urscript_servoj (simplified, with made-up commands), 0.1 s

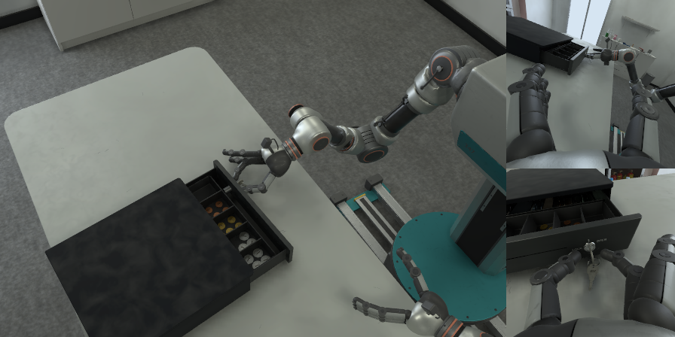R joints 17 14 12 117 -164 68 -92, 671 -338 41, 93 -5 -37, -6 -100 0, 29, tips 0 -24 145, 23 98 133, 0 23 146, -23 98 133. L joints 24 19 -6 101 -85 70 -130, 556 94 126, 27 -96 -7, -93 -28 24, 126, tips 0 76 145, 23 -74 147, 0 -74 147, -23 -74 147. Torso joints 478. Camera 1015 358 1123, -29 -53 -80, -87 49 -1
right: servoj([0.2931, 0.2421, 0.2044, 2.0369, -2.8629, 1.1799, -1.6065])
right: rq_move(196)
right: set_thumb([0.000, -0.024, 0.145])
right: set_index([0.023, 0.098, 0.133])
right: set_middle([0.000, 0.023, 0.146])
right: set_ring([-0.023, 0.098, 0.133])
left: servoj([0.4203, 0.3304, -0.1102, 1.7624, -1.4786, 1.2201, -2.2617])
left: rq_move(0)
left: set_thumb([0.000, 0.076, 0.145])
left: set_index([0.023, -0.074, 0.147])
left: set_middle([0.000, -0.074, 0.147])
left: set_ring([-0.023, -0.074, 0.147])
set_torso([0.478])

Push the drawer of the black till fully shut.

right: servoj([0.3986, 0.4174, 0.0038, 1.9018, -2.8658, 1.1104, -1.3863])
right: rq_move(193)
right: set_thumb([0.000, -0.026, 0.145])
right: set_index([0.023, 0.103, 0.129])
right: set_ring([-0.023, 0.103, 0.129])
left: servoj([0.4159, 0.3286, -0.1130, 1.7572, -1.4785, 1.2200, -2.2603])
set_torso([0.476])
